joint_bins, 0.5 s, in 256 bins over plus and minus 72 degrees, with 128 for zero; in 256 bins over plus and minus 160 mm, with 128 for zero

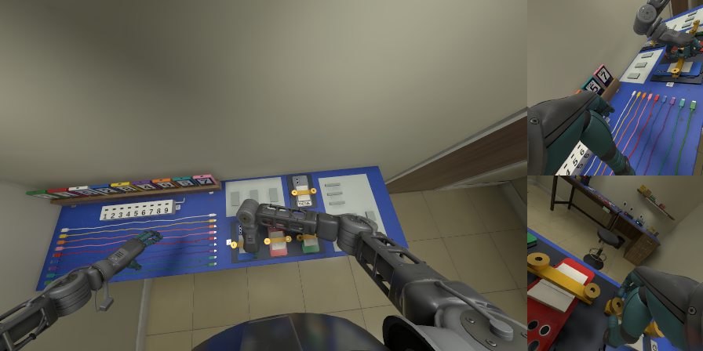R joints 28 11 -78 81 67 -89 -108, 226 28 25, 0 0 -100, -99 12 0, 22, tips 16 21 106, 17 72 108, 6 44 74, -10 40 66. L joints 40 106 -100 125 -7 2 66, 252 414 155, 0 0 -100, -82 57 0, 96, tips 15 12 123, 21 -106 124, 4 -106 125, -13 -107 122. Torso joints 584. Base. Head -9 69. Camera 215 -8 864, 36 -5 -93, -15 -99 0

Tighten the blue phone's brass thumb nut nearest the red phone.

128 128 128 128 128 128 128 25 128 134 128 129 122 128 128 128 129 128 128 129 128 128 128 128 128 128 128 255 128 128 128 128 128 128 128 128 128 128 128 128 128 128 128 128 128 128
